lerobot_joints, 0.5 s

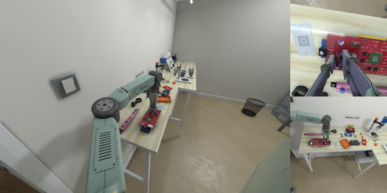R joints 9 102 90 65 79 96 64, 699 -422 58, 0 0 -100, -67 75 0, 17. Torso joints 618. Base. Camera 232 -49 521, 72 -46 -52, -54 -84 0
{"j1.pos": 8.6, "j2.pos": 102.2, "j3.pos": 89.5, "j4.pos": 65.1, "j5.pos": 79.1, "j6.pos": 95.6, "j7.pos": 64.0, "grip.pos": 15, "t1.pos": 618.2, "forward.pos": 0.0, "left.pos": 0.0, "turn_left.pos": 0.0}

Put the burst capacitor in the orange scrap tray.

{"j1.pos": 8.4, "j2.pos": 101.7, "j3.pos": 89.8, "j4.pos": 65.6, "j5.pos": 79.4, "j6.pos": 95.1, "j7.pos": 63.9, "grip.pos": 0, "t1.pos": 618.2, "forward.pos": 0.0, "left.pos": 0.0, "turn_left.pos": 0.0}
